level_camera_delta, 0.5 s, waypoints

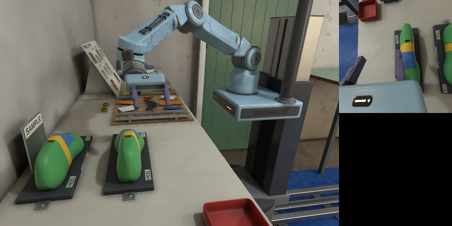R -78 183 536, 19 62 -76, -97 -1 -25, 72. Camera 1162, 0 36 93, 100 -1 0

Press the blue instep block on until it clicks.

R522490498500500500500
